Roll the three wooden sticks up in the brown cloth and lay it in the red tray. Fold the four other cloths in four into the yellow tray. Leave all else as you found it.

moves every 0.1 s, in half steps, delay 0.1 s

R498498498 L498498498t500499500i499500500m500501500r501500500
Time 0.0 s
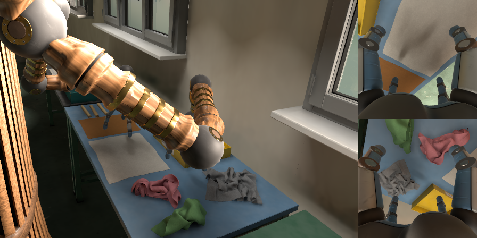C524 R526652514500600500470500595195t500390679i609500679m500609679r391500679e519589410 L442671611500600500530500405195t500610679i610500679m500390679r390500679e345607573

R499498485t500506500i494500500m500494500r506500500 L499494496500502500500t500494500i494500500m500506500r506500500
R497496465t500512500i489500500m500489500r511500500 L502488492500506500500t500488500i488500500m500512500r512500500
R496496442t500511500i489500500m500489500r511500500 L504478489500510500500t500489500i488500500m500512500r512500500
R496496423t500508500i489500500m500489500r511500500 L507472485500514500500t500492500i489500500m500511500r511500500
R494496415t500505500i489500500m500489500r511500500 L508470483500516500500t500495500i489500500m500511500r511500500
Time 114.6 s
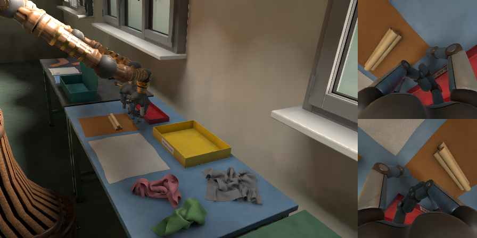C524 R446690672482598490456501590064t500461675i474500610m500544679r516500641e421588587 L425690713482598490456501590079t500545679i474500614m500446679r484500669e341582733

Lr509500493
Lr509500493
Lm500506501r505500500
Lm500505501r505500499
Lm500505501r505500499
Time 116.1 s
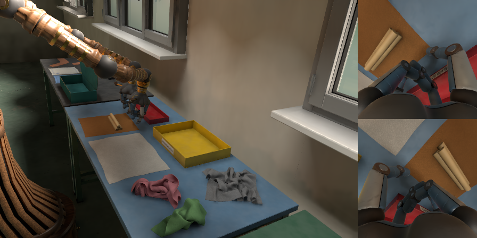C524 R446690672482598490456501590064t500461675i474500610m500544679r516500641e421588587 L425690713482598490456501590063t500545679i475500613m500461683r514500652e341582733

Rm500495501r504500500 Lm500508499
Lm500508499
Rm500495501r503500500 Lm500508498
Rm500495501r503500501 Lm500509497
Rm500495501r502500501 Lm500508498
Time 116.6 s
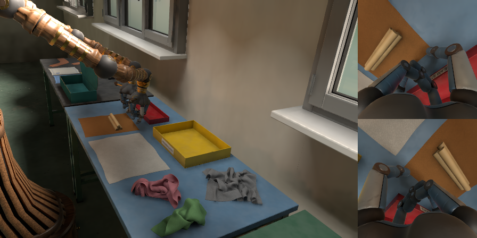C524 R446690672482598490456501590060t500461675i474500611m500540680r516500645e421588587 L425690713482598490456501590052t500545679i475500613m500472681r515500652e341582733

Rm500495501r502500501 Lt500497498
Rm500495500r502500501 Lt500496497
Rm500495500r502500501 Lt500496497
Rm500495500 Lt500497498
Rm500494500
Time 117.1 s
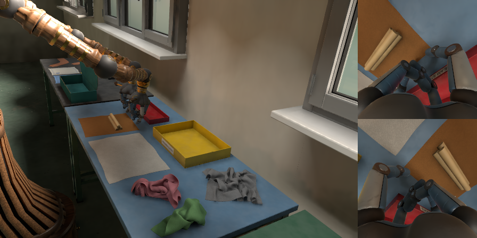C524 R446690672482598490456501590053t500461675i474500612m500533681r515500651e421588587 L425690713482598490456501590041t500541676i475500613m500480679r515500652e341582733

Rm500493499r502500498
Rm500492498
Rm500492498
Rt500504504i513500532m500510499r480500515
R499496496502494498500t500500504i554500563m500517499r451500527 L498494502500506498500
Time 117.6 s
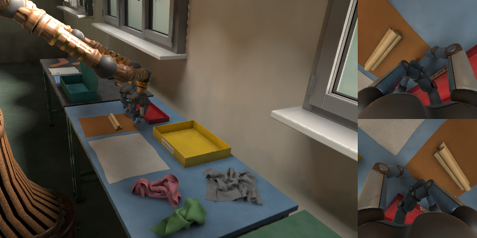C524 R446690672482598490456501590043t500461675i474500612m500523680r515500651e421588587 L425690713482598490456501590039t500539675i475500613m500480679r515500652e341582733

R501494494505484497500r455500523 L497490503501514496500
R506490493505478497500t500498500i550500536r465500512 L496486507501522494500e502486509
R508488493505472495500i528500513r483500504 L494484507501528494500
R506490491505470495500 L496484509502530492500
R506490491507470495500i507500502e511490488 L494486509500530492500
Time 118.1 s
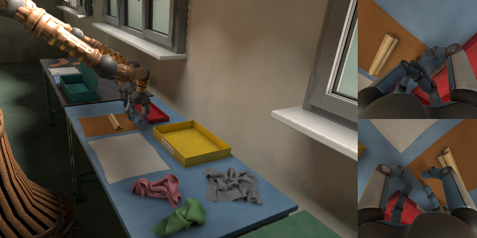C524 R447688671486599491442500581059t500461679i533500677m500540679r463500678e422587583 L425688715484599494471501596039t500539675i475500613m500480679r515500652e340579736

R508488491508470493500e513488486 L494484509500530492500
R508488491507470495500 L496484509502530492500
R506490491507472495500 L496484507502530492500
R506488491505472495500 L496484509500528492500
R506488491505470495500 L496484509500530492500
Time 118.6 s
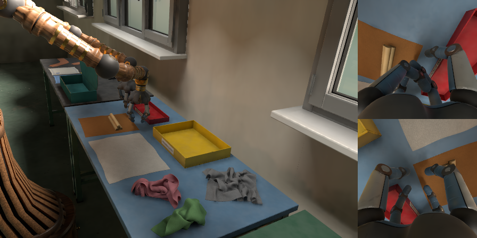C524 R450686669494600494421498561060t500461679i540500679m500540679r460500679e425585577 L425684718491600498501502600039t500539675i475500613m500480679r515500652e335577742

R506490491507470495500 L496484509500530492500
R506490493507474495500 L496486507501526494500e495486513
R506490493505478495500 L496488507501522494500e497486512
R503494495503484497500 L497490503499516496500
R501496496502490498500 L496492501500510498500
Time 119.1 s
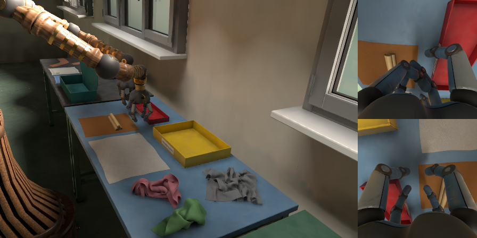C524 R452684667499600499407500537060t500461679i540500679m500540679r460500679e427583571 L424680721498600500527500596039t500539675i475500613m500480679r515500652e331574747

R498496498502494500500 L498496502500506498500
L498498502
hold
hold
Lt500500501i500500502m500499500r502500499
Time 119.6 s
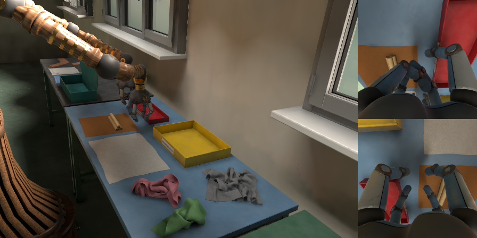C524 R453683667500600500405500533060t500461679i540500679m500540679r460500679e427583569 L424680721500600500532500595039t500539675i475500613m500480679r515500652e329573748

Lt500510504i507500520m500487504r488500512
Lt500528507i544500558m500458508r453500530
Lt500550506i591500570m500437506r413500532
Lt500556500i614500549m500426496r403500516
Lt500539496i594500512m500447491r421500499
Lt500520496i556500493r454500491
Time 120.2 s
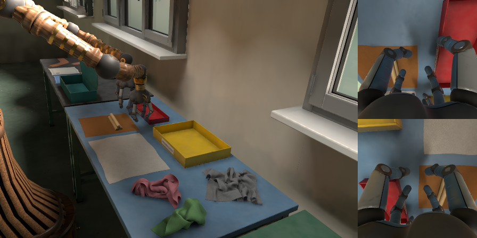C524 R453683667500600500405500533060t500461679i540500679m500540679r460500679e427583569 L424680721499600500532500595150t500590683i554500686m500419687r436500688e329573748

Lt500508498
hold
hold
hold
R498500500 L500500498t500493500i498500500m500503500r502500500
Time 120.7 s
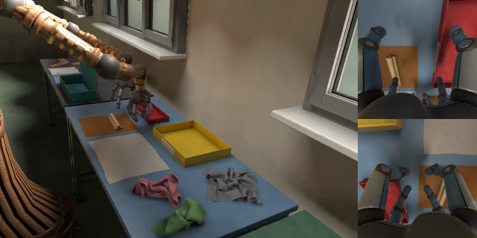C524 R453683667500600500405500533060t500461679i540500679m500540679r460500679e427583569 L424680721499600500532500595195t500611679i609500679m500390679r391500679e329573748

R498502502 L502502498t500486500i492500500m500508500r508500500
R497506503 L505506497i488500500m500512500r512500500
R497506505 L505510497t500491500i489500500m500512500r512500500
R497506505 L505510497t500495500i489500500m500511500r511500500
R497506505 L505510497t500495500i489500500m500511500r512500500
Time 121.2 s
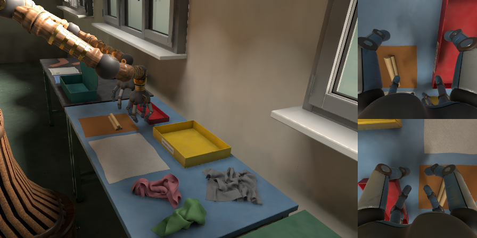C524 R452685668499600500405499533060t500461679i540500679m500540679r460500679e427584571 L425681721499600500532500595173t500597679i597500679m500403679r403500679e331574747

R497506503 L505510497t500495500i489500500m500512500r512500500
R497506503 L503510495t500494500i489500500m500512500r512500500
R497508503 L503510497t500493500i489500500m500512500r512500500
R498508502 L503510497t500492500i489500500m500512500r512500500
R500506502 L503510497t500491500i488500500m500512500r512500500
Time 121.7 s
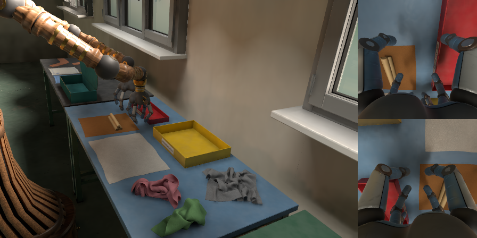C524 R452687670499600500405499533060t500461679i540500679m500540679r460500679e426585573 L427685721499600500532500595146t500587679i580500679m500421679r421500679e333576745

R500506502e501496516 L501510496t500491500i488500500m500512500r512500500
R498508502 L500510498t500491500i488500500m500512500r512500500
R498508502 L500510498t500491500i488500500m500512500r512500500
R498508502 L501510496t500490500i488500500m500512500r512500500
R498508502 L501510496t500488500i488500500m500512500r512500500
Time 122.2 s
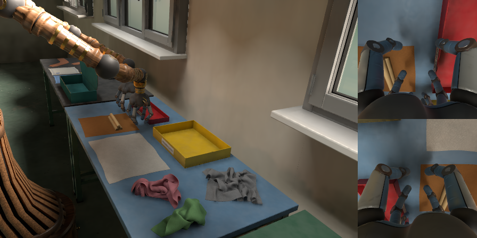C524 R452690670499600500405499533060t500461679i540500679m500540679r460500679e425585575 L428688720499600500532500595114t500573679i563500679m500439679r439500679e334578742

R498508502 L501510496t500488500i487500500m500512500r512500500
R498508500 L501510496t500488500i487500500m500512500r512500500
R498508500 L501512496t500487500i488500500m500511500r506500500
R498508500 L501512496t500487500i494500500m500506500r506500500
R498508500 L499510496t500487500i496500500m500504500r504500500
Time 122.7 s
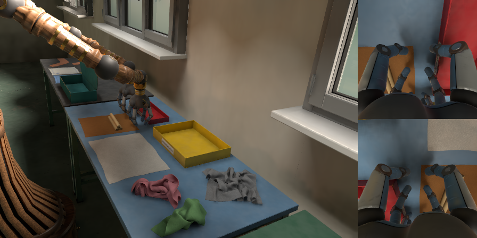C524 R452693671500600500405500533060t500461679i540500679m500540679r460500679e424586576 L429692719499600500532500595077t500554679i544500679m500457679r456500679e335579740

R498508500 L498510498t500497499i494500499m500505499r506500499
R498508502 L498510498t500492497i486500495m500514495r515500495
R498506500 L498508498t500498499i498500499m500501499r502500499
R498504500 L499506496t500492499i494500498m500506498r506500498
R498502500 L499504496t500502502i508500503m500492503r493500503
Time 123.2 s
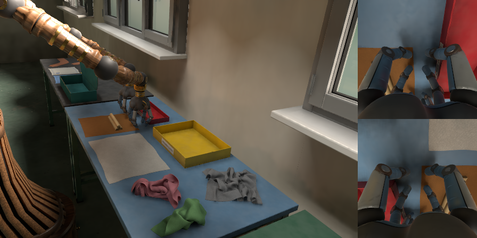C524 R452695671499600500405499533060t500461679i540500679m500540679r460500679e423587578 L429695719499600500532500595052t500540677i532500676m500468676r467500676e336581738

R498500500 Lt500501501i506500502m500494502r494500502
L498498500t500502501
R498498498
hold
R498500498
R498506500 L498506500
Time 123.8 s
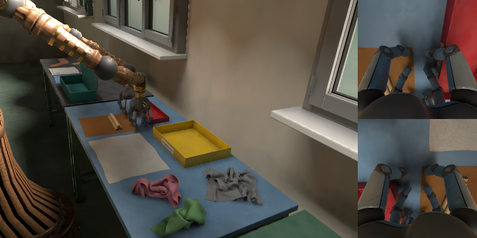C524 R452696671500600500405500533060t500461679i540500679m500540679r460500679e423587578 L429696719499600500532500595059t500540679i539500679m500461679r460500679e336581738

R498510500 L498512500
R498504498 L498504498
hold
L498498500
R498500500 L496502499
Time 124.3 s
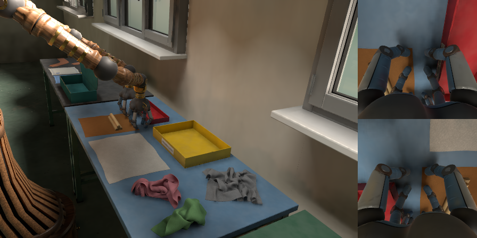C524 R452698671500600500405499533060t500461679i540500679m500540679r460500679e423588579 L429698719499600500532500595059t500540679i539500679m500461679r460500679e336582737

R498502500
R498504500 L498502500
R498504498 L498504500
R498504498
L498504498
